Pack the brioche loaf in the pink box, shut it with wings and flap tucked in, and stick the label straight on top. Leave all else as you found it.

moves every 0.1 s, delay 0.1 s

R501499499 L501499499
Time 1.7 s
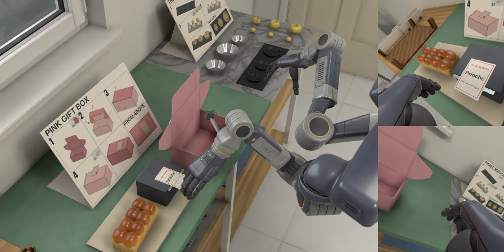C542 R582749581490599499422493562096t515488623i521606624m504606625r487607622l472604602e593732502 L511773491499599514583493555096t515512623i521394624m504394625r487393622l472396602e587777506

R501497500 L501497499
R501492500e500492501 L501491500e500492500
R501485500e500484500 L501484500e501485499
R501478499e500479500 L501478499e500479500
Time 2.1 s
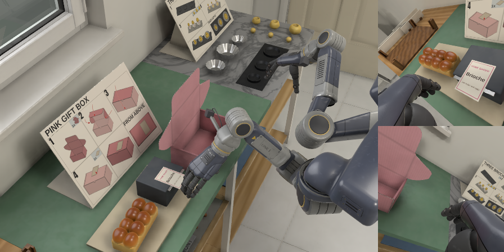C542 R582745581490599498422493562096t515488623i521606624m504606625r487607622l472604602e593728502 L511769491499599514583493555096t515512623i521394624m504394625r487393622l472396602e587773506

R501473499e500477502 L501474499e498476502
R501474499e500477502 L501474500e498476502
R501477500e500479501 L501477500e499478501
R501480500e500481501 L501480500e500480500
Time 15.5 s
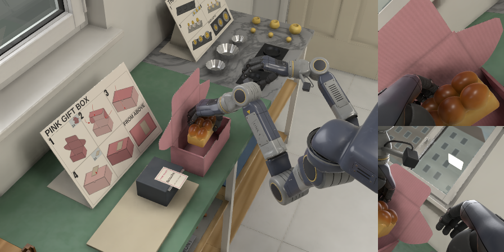C542 R556750589426567507434425506036t515521624i521572625m504572625r488573622l472575609e643775529 L516771552489599507588513455056t515486625i521415626m504416625r488415622l472411609e577770482

L495527500t500489499
L496527500500500501500
L498526499
L500525499
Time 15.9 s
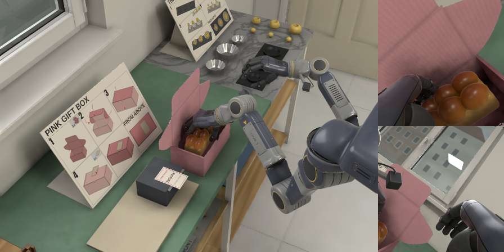C542 R556750589426567507434425506036t515521624i521572625m504572625r488573622l472575609e643775529 L514784552488599506588513454056t515486625i521415626m504416625r488415622l472411609e579773476

L500522499
L500519499
L501513499
L501507499
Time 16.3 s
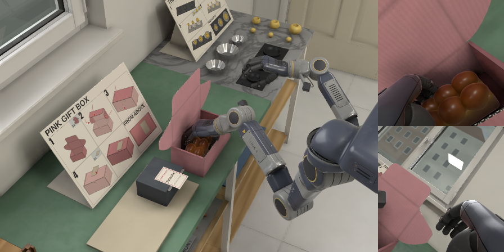C542 R556750589426567507434425506036t515521624i521572625m504572625r488573622l472575609e643775529 L514792552488599506588513455056t515486625i521415626m504416625r488415622l472411609e580775473

L501502500
hold
hold
hold
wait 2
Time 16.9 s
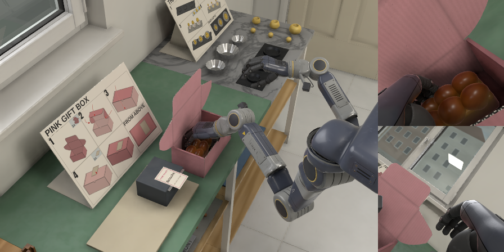C542 R556750589426567507434425506036t515521624i521572625m504572625r488573622l472575609e643775529 L514793552488599506588513455056t515486625i521415626m504416625r488415622l472411609e580775473

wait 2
Lt500494500i500502500m500503500r500501500
L501497499t499500500i500500501m500501500r500501500l500499500
Lt500501500i500498500m500498500r500498500
L501497500t500502500i500497500m500497500r500497500l500497499
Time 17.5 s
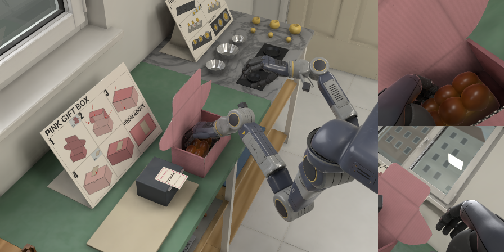C542 R556750589426567507434425506036t515521624i521572625m504572625r488573622l472575609e643774529 L514793552488599506588513455059t515489625i521414626m504415625r488414622l472410609e580775473

Lt500503500i500496500m500496500r500495500l500496499
L500498499t500510500i500492500m500492500r500492500l500493497
L500498499t500511499m500492499r500494500l500496498
L500496499t500510499i500498499m501493499r500498500l500498499
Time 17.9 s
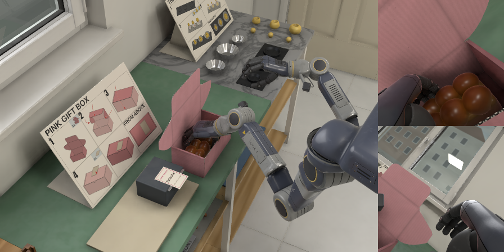C542 R556750589426567507434425506036t515521624i521572625m504572625r488573622l472575609e643774529 L514792552488599507588513455076t515497625i521406626m504407625r488406622l473406607e580775473

L501489499t500504499m501498499
L501481499t500498500i500498500m500501500l499499500
L501473499t500490500i500501500m500503500
L501467499t500485501i500506501m500505501
